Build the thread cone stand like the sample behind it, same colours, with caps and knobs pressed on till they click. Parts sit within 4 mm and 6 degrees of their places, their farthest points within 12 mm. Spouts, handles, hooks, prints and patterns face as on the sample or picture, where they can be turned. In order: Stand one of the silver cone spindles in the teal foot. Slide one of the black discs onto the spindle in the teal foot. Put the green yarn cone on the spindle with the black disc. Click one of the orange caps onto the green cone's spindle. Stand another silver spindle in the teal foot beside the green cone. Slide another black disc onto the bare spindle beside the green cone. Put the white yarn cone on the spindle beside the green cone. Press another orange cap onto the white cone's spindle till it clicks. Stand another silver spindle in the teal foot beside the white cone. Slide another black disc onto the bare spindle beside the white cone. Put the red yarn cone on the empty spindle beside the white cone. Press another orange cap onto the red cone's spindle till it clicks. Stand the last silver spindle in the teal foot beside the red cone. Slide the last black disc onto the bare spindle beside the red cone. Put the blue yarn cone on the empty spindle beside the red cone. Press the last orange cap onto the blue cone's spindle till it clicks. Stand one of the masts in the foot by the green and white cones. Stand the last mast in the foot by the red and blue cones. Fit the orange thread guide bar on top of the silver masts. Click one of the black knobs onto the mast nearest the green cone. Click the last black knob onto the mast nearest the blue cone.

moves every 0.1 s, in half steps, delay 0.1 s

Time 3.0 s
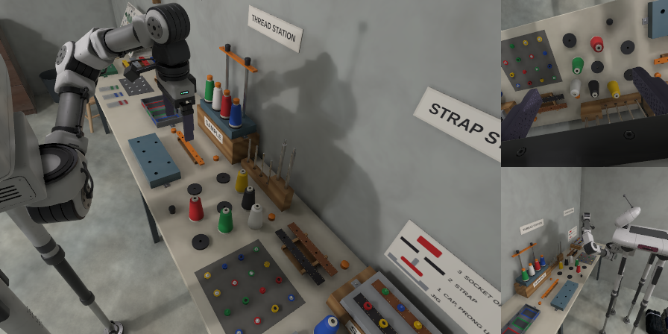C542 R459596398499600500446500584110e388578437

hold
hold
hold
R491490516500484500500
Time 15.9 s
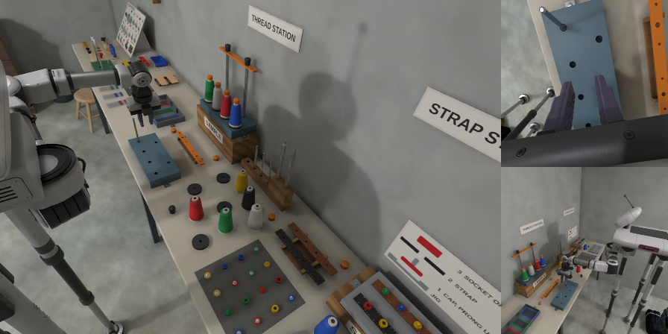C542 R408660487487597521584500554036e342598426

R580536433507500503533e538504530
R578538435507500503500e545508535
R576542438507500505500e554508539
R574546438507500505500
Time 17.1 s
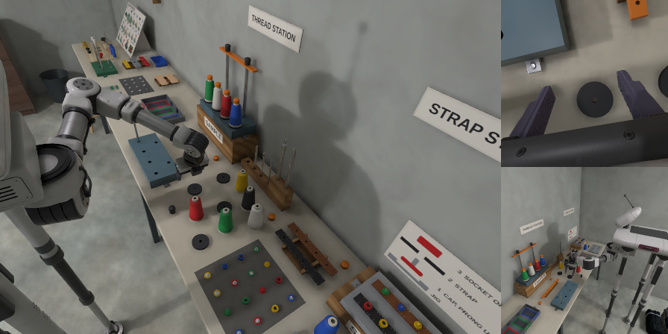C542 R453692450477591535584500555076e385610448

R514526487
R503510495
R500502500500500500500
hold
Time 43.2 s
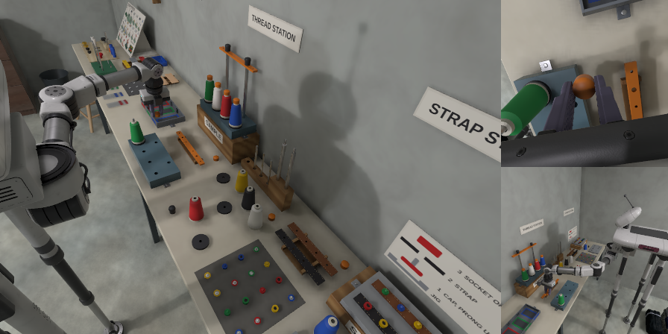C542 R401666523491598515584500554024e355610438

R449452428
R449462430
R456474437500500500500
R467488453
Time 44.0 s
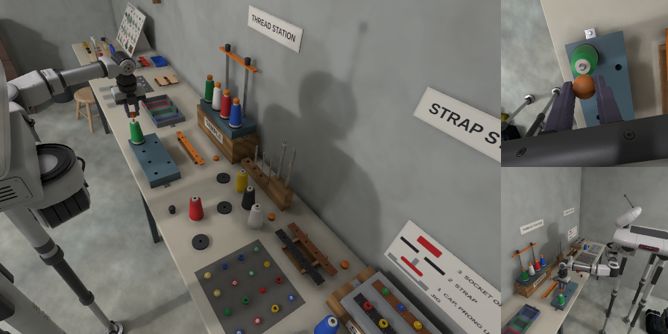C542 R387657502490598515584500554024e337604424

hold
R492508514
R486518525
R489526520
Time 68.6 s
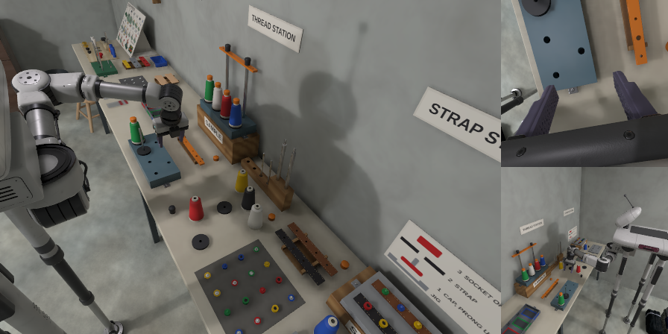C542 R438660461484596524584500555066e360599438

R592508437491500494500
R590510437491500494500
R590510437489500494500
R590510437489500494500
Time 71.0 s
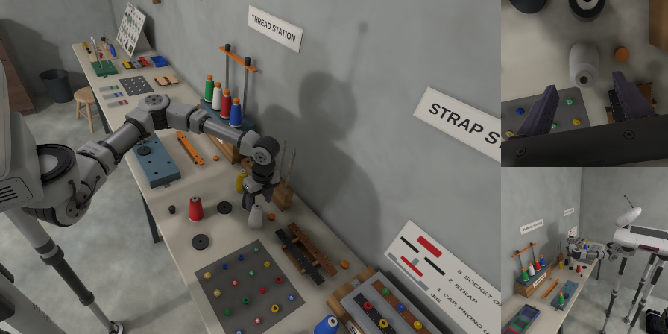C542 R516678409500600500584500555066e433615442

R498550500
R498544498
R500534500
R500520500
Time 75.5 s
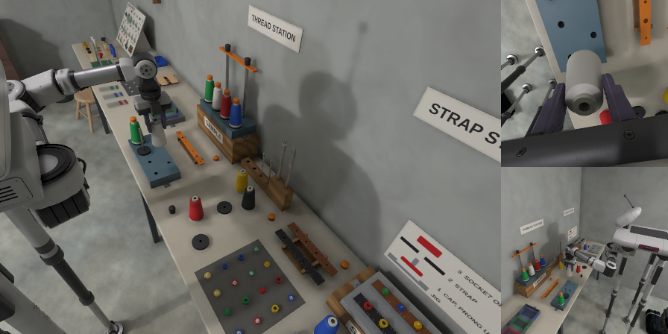C542 R420646467501600499584500554042e341604427

R419490569500500502500e484472476
R425490568
R434496562
R450502550
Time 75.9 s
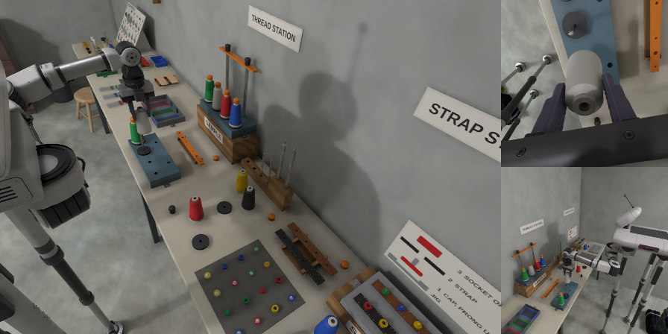C542 R402643483500600499584500554042e337601423

R467506532
R485506517
hold
hold
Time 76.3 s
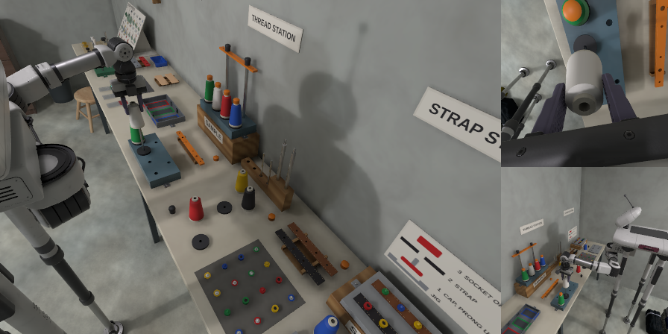C542 R395644489500600500584500554042e337602423

hold
hold
R502526500
R502554500
R502576500
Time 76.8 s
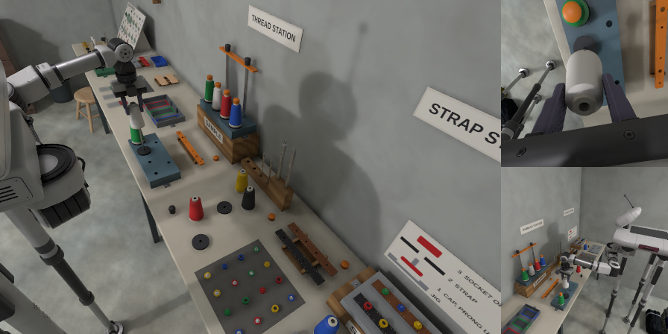C542 R396646489500600500584500554042e337603423

R502582500
R502578498
R500568498
R500556500
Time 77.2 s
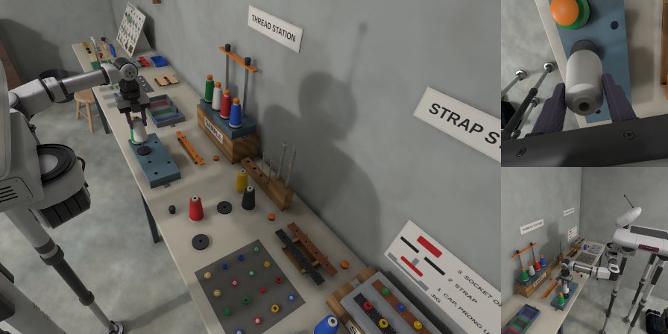C542 R396665489500600500584500554042e335612423

R500548500
R502540500
R500534500
R500520500
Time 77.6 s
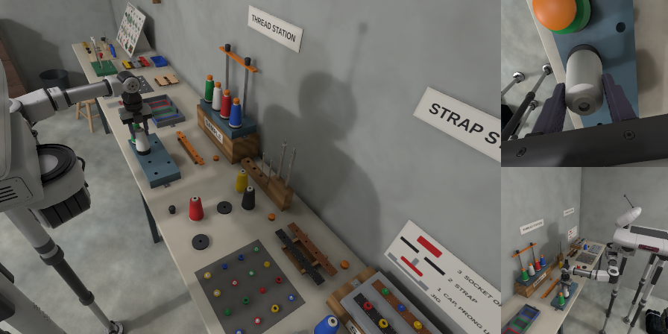C542 R396674489500600500584500554042e334616424

hold
hold
R500500500500500500518
hold
hold
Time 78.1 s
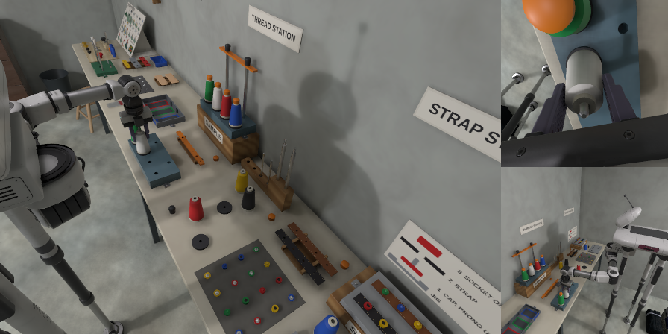C542 R396676489500600500584500554042e334617424

hold
hold
hold
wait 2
R500472500
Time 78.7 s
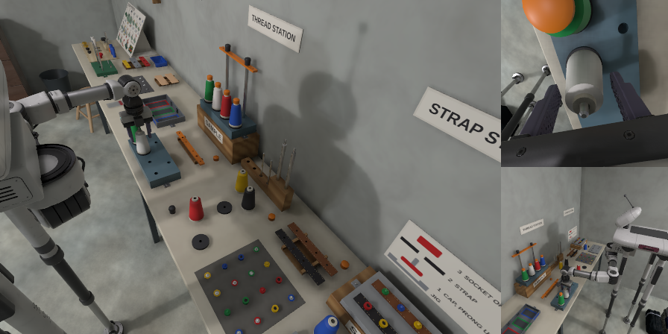C542 R396676489500600500584500554060e334617424

R500442500
R500422500
R502424500500496500500
R523440502498490498500
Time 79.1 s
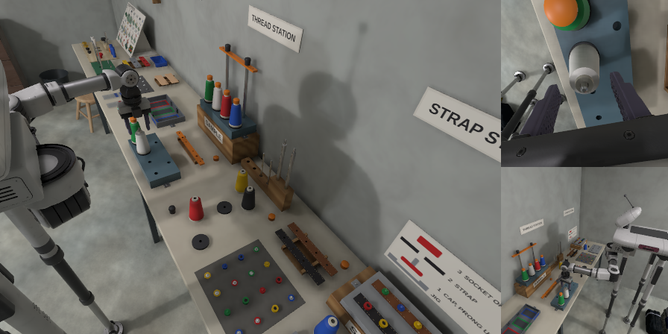C542 R396664489500600500584500555060e335612423

R547464504497484494500
R578490504495478493500e538504534
R598508505494470491484e550514544
R608522503494466489500
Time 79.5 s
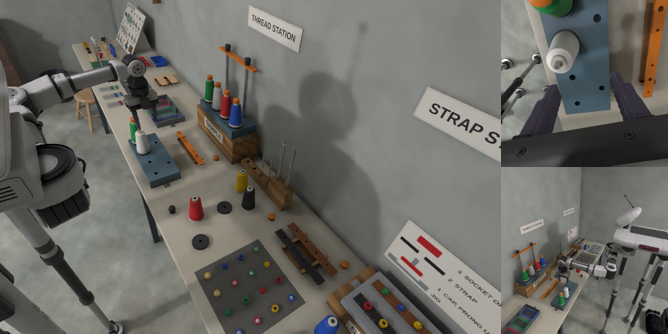C542 R411658490505600497574498568060e343609430

R604528504494464489500
R598532505494464489500
R594536506496464489500
R590538506496464489500
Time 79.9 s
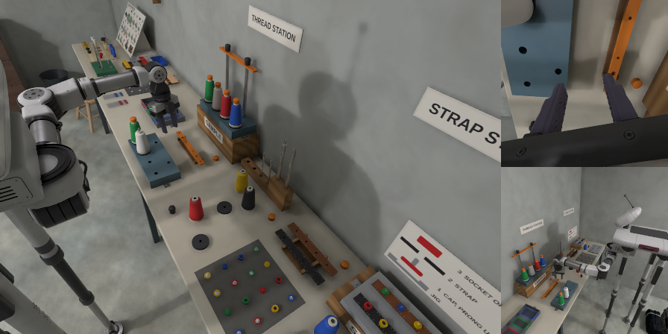C542 R429664491513599496556496583044e351612436

R588540505494464487500
R588544505494464487500
R588548505496464489500
R588552505496464489500
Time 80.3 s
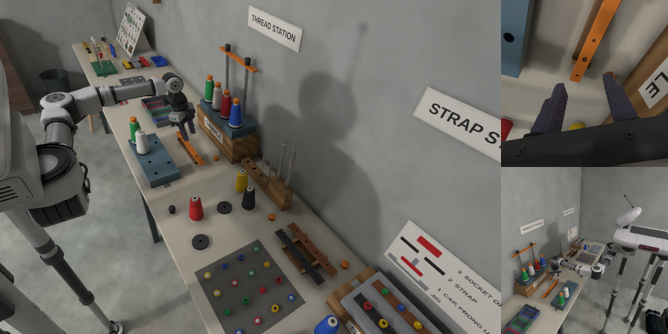C542 R448673493523597496532496595044e361618442

R586558505494464489500
R584564503494466489500
R578568504496468489500
R562564503496474491500
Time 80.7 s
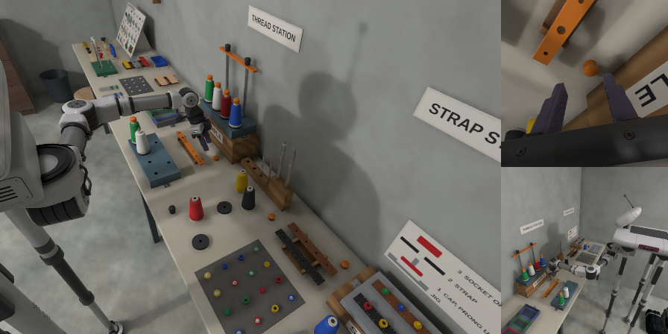C542 R466685494531595499506499600044e371625446

R541554503497482494500
R521530502500490498500
hold
hold
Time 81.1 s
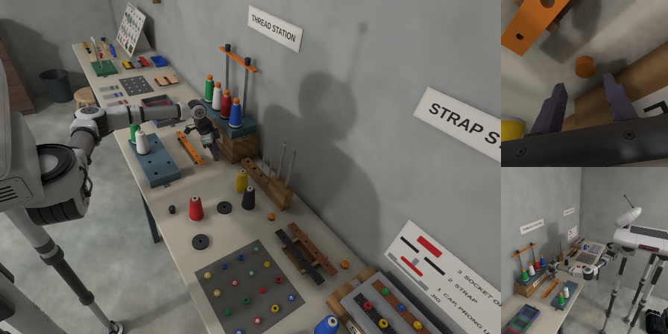C542 R474695495534594502495500600044e378632447

hold
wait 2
R496516503
R495530505
R495536505
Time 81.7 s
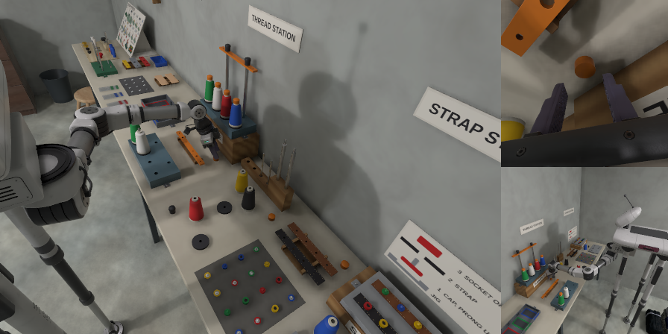C542 R473697495534594502495500600044e378633447

R498530502
hold
hold
R500500500
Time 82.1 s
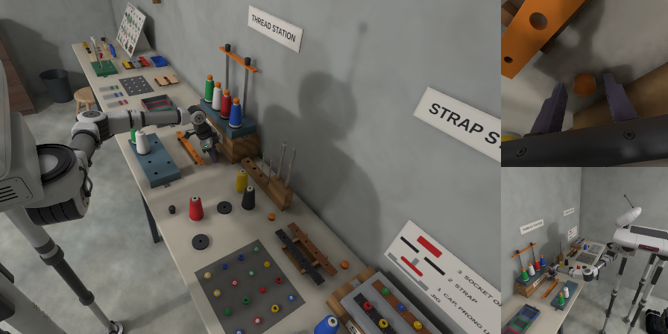C542 R473701496534594502495500600044e378635447

hold
R500500500500500500460
R500500500500500498460
R500500500500500498460
R500500498500500500463
hold
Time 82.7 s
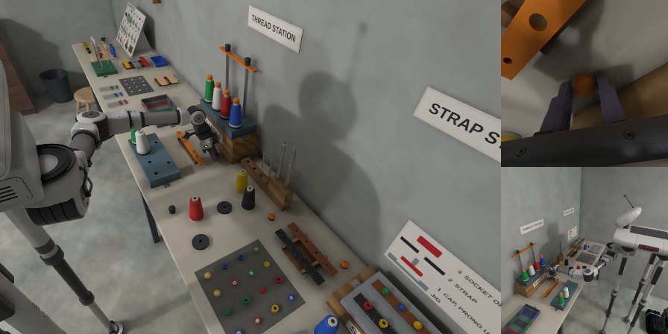C542 R473701496535594502495500600025e378635447

R500500500
hold
hold
hold
R496474501500504500500
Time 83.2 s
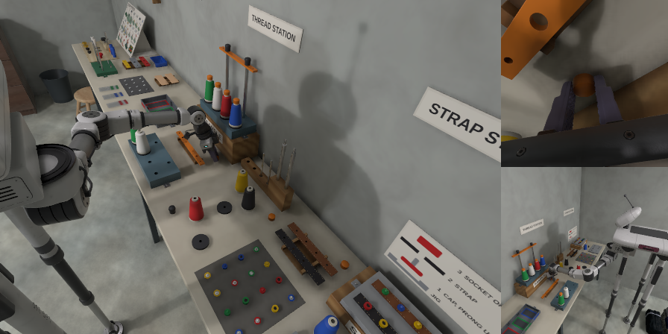C542 R473701496534594502495500600024e378635447

R490448500500508500500
R469426497500516500500e473474497
R450420495500526500500
R432422494500532500500
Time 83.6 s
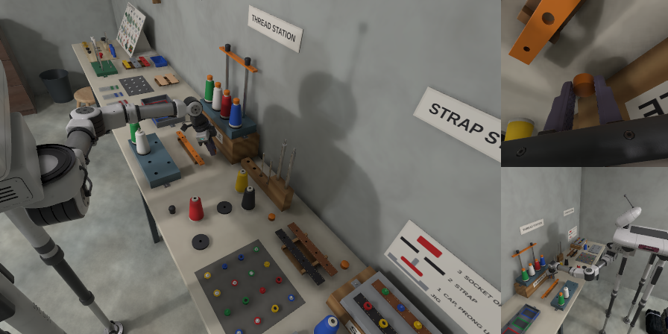C542 R469690495534594499503500600024e375631446

R425428491500534500500
R421436490498536500500
R419442492498536500500
R415450493498536500500
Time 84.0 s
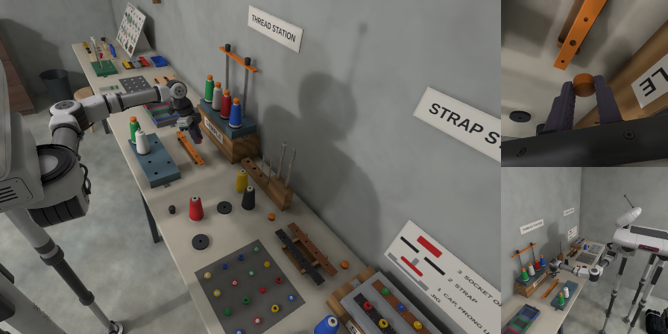C542 R453675493533594490528500596024e364625443

R415454491500536500500
R415458491500536500500
R413460491500536500500
R409462492500536502500
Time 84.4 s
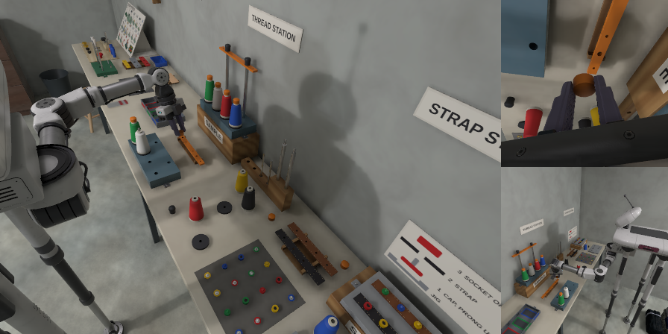C542 R435666491530594482552500585024e355622439

R405466490500536502500e464490478
R403468491498536500500e466492478
R401472491498534500500
R405476490500530500500e465470474
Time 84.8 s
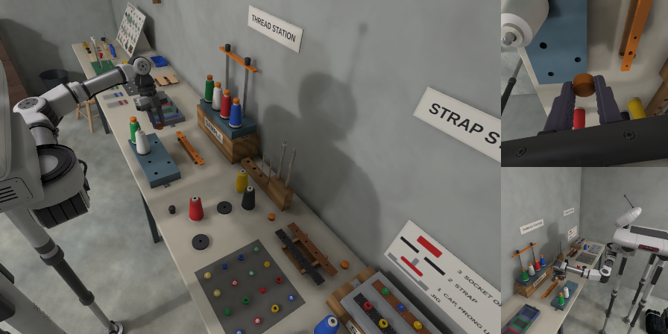C542 R415658488524594475573500569024e347619434

R415484491500526500500e469456473
R436494493500518502500e477452476
R457504497500512502500e487474486
R480506500500506500500e493494493
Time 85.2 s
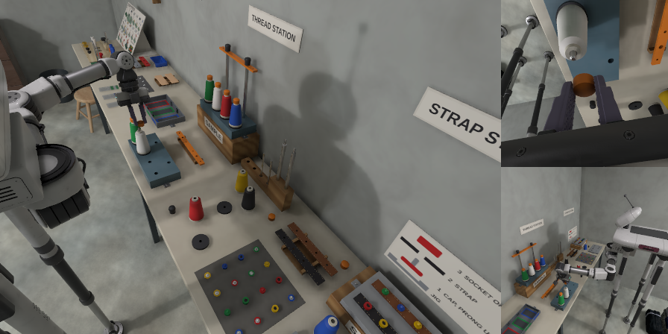C542 R398656486519594472583500555024e340611427

R494504499
hold
hold
R496510511
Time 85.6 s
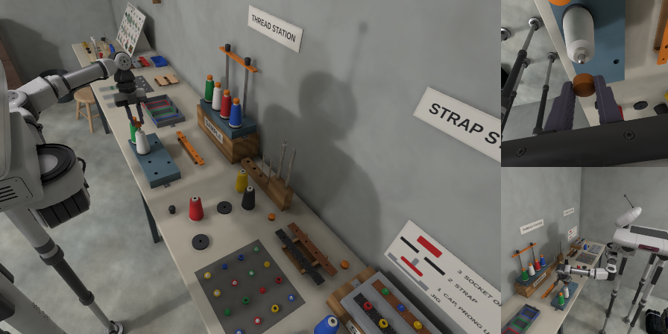C542 R397656486519594472584500554024e339611427

R491520520
R493526516
R497526507
R500524500
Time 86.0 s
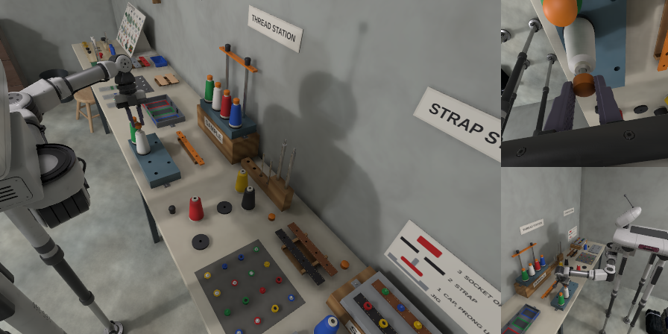C542 R396661489519594471584500555024e340613428

R500524500
R502528498
R502530498
R502530498
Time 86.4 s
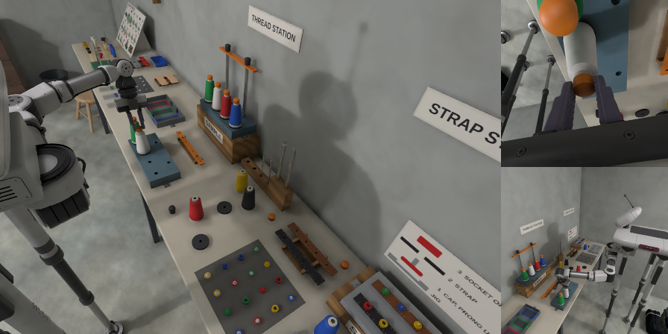C542 R396664489519594472584499555024e340615428

hold
R502528500
hold
R502526498
R500510500
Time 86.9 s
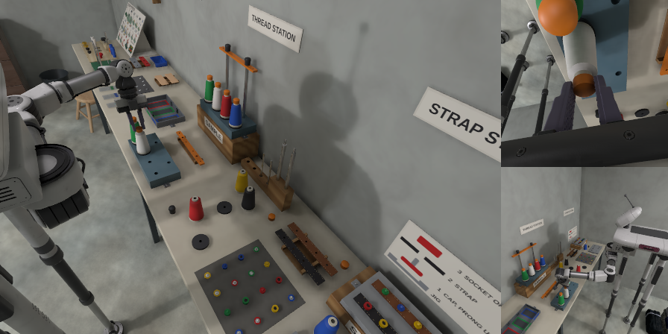C542 R396664489519594472584499555024e340615428

R498496502
R498492502
hold
hold
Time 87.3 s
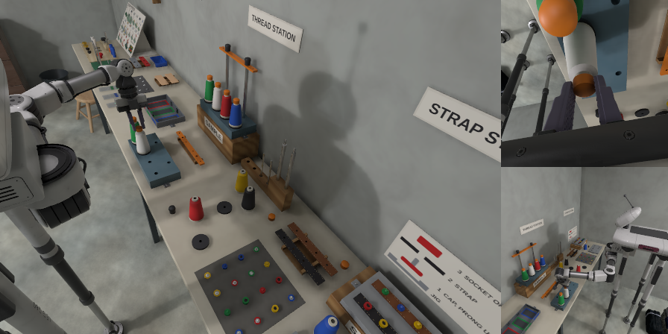C542 R396664489519594471584500555024e340615428

hold
R500502500
R500506500500500500516
R500506500
hold
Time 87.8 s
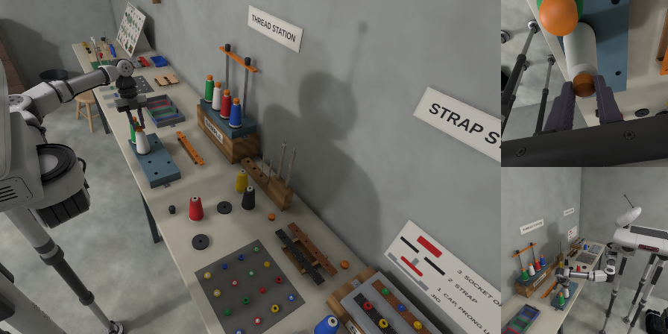C542 R396664489519594471584500555024e340615428

hold
hold
hold
hold
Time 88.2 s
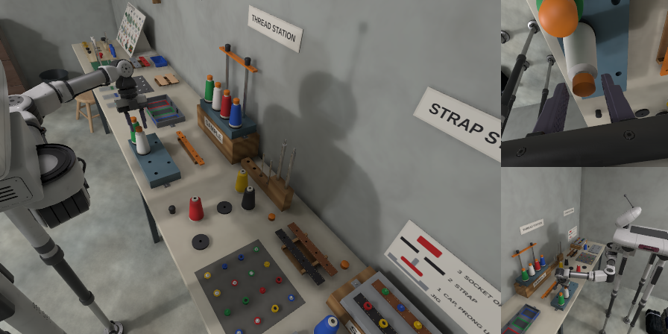C542 R396664489519594472584500555040e340615428

hold
R500476500
R502454500
R518446497500500502500
R539456493503500504500
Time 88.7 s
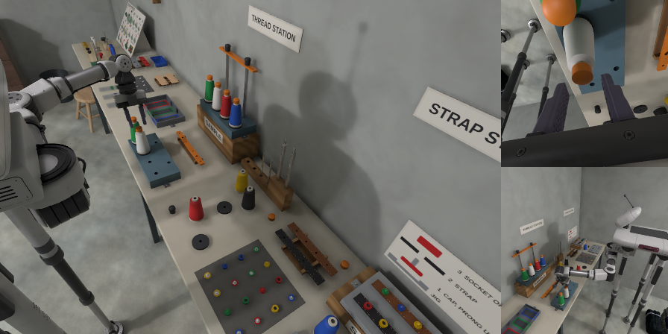C542 R397658489519594472584499555040e340612428

R569468486505500503500
R594478479505500503500
R606486477505500503500
R610490477507500503490
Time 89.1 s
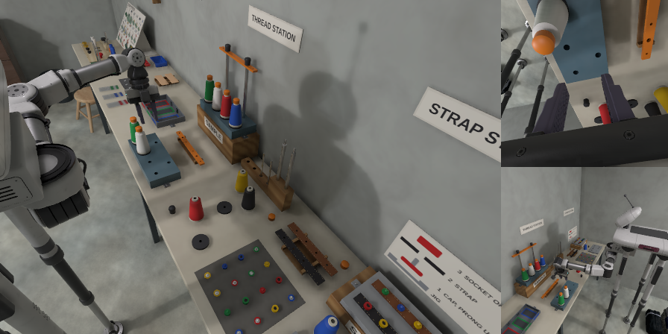C542 R412652486516595474584500555040e345607431

R608494477507500505500
R608496477509500505500
R610500477509500505500
R609500475507500503500
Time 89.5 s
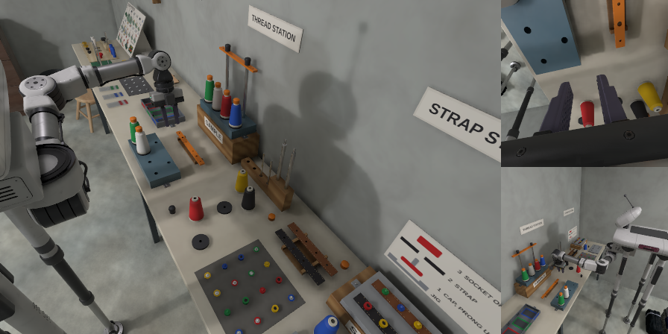C542 R438651481512597480584500555030e359603439

R608500477507500503500
R608502477509500505500
R608504477509500505500
R608504477509500505500
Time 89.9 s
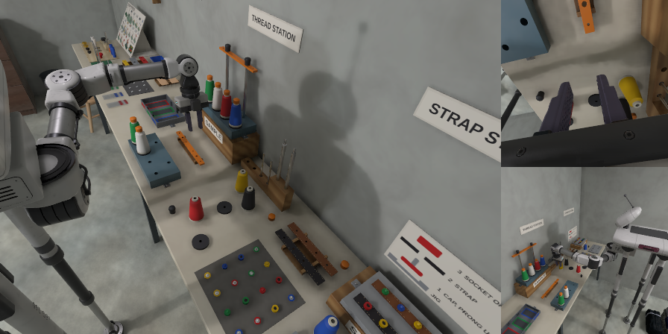C542 R458651476509598485584500554030e371600443

R608504477509500505500
R608506477509500505500
R608506477507500505500
R608508477507500505500
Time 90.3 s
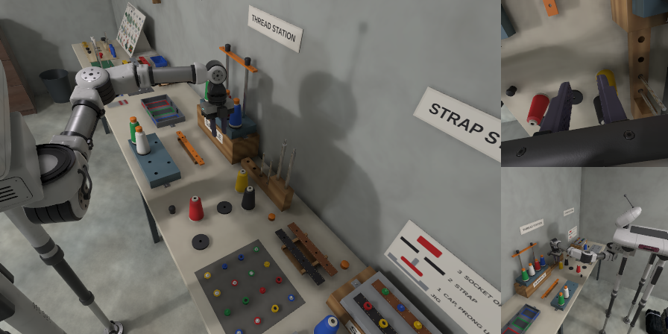C542 R484652471505599491584501555030e396598446

R610510477509500505500
R608514477509500505500
R607518475507500503500
R603524476507500503500
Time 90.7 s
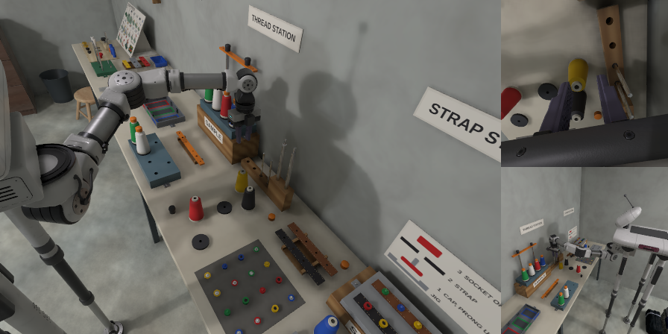C542 R507654467502600496584501555030e420599444

R590532480507500503500
R570540484
R541554491504500501500
R516562497
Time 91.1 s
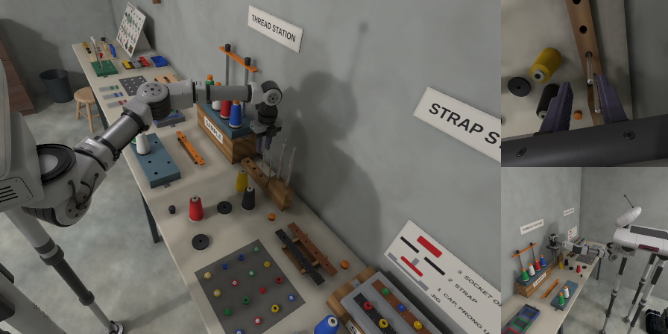C542 R522663463500600499584500555030e436605439

R502558502
R500546500
R500526498
hold
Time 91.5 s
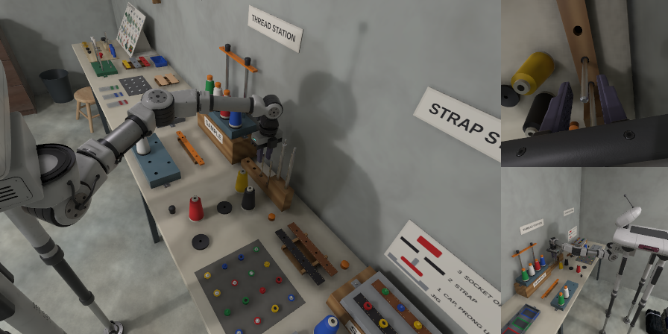C542 R523673463500600500584500555030e436609440

hold
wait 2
R500500502500500500470
hold
R500500500
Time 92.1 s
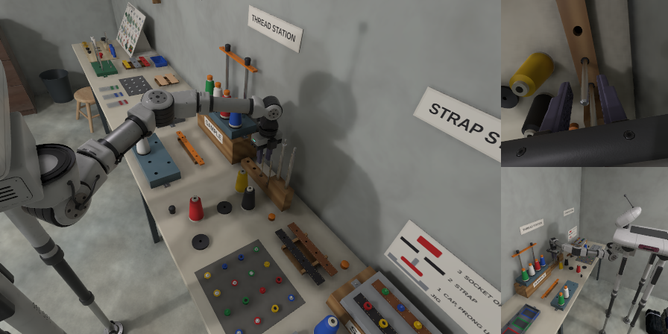C542 R523673463500600500584500555030e436609440

hold
hold
hold
hold
hold
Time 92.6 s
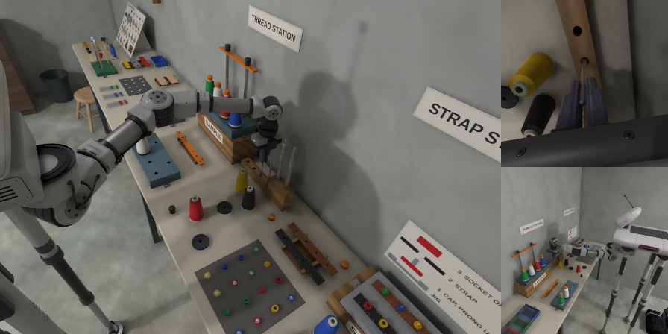C542 R523673463500600500584500555007e436609440

R500474500
R498448500
R494436501
R484442501
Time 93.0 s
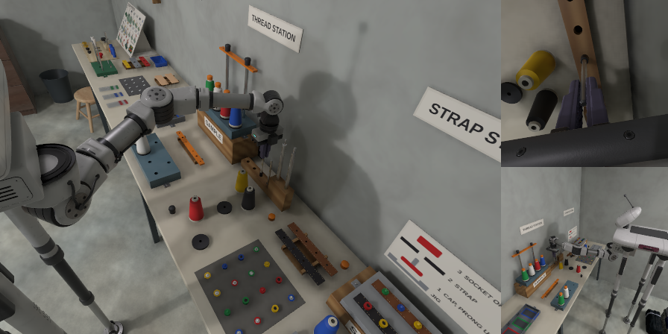C542 R522664463500600500584499555007e435605439

R456454506
R426466509e425480525
R404476509e402482530
R396484508e392480523
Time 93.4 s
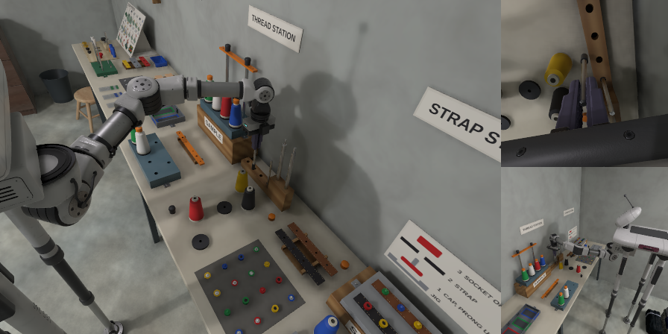C542 R509657464500600501584500555007e421600443

R394490509498500500500e391478515
R392494509e392484509
R390494511
R390496511
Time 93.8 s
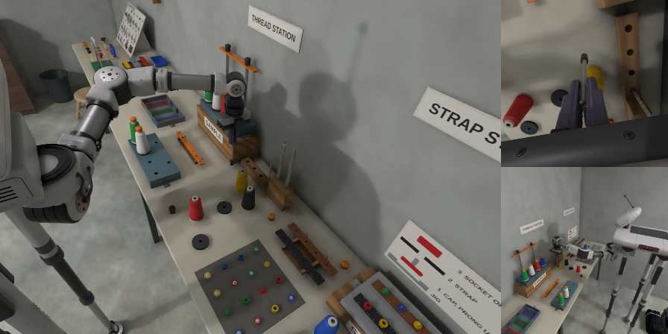C542 R489655466500600500584500555007e404597445

R392498509500500500500
R392500509
R392502511
R392500511
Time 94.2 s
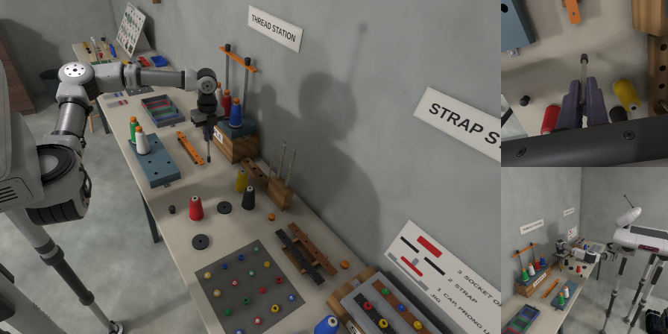C542 R463655468500600500584500555007e377594442

R392502509
R390504509
R392504511
R392504511
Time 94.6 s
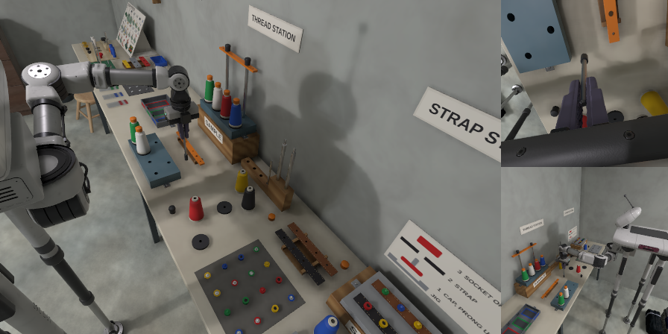C542 R443656469500600500584500555007e362594437

R392506509e417516456
R392508509e420516451
R400510510500500500500
R410512508
